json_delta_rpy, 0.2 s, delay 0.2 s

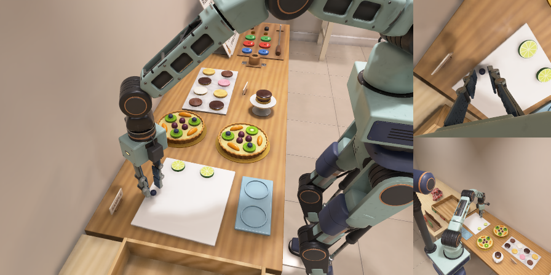R 594 285 45, -1 0 -100, -49 -87 1, 30. Base. Camera 336 775 678, 16 -74 -65, -97 -22 1

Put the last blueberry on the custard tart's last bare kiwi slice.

{"arm": {"position": {"x": -0.3, "y": 0.2, "z": -2.6}}}
